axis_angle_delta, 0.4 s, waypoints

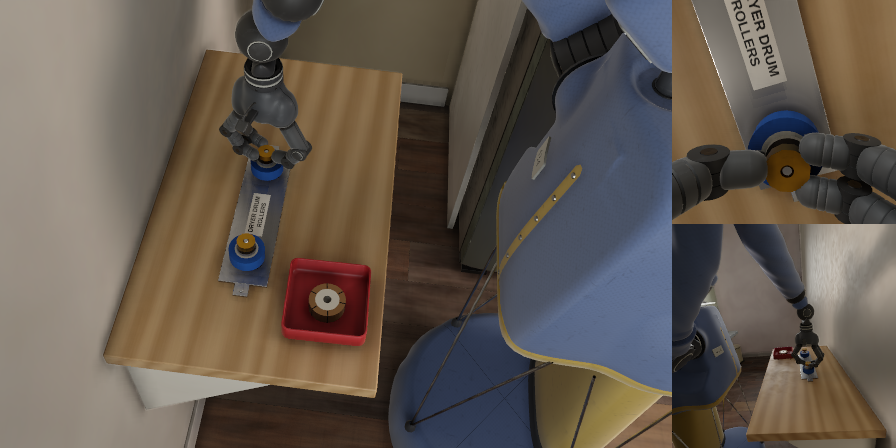R 605 -65 51, -1 0 -100, 95 -33 -1, 18, tips 0 -21 158, 15 19 159, -15 19 159. Base. Camera 436 722 968, 3 -59 -81, -99 -13 6

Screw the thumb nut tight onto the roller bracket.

position: 0.1 0.1 0.1; rotation: 0.00 0.00 -1.00 44.2; gripper: 0.0; thumb: 0.0 2.3 -1.4; index: 0.0 -1.8 -0.9; middle: 0.0 -2.0 -1.0
base: 0.0 0.0 0.0
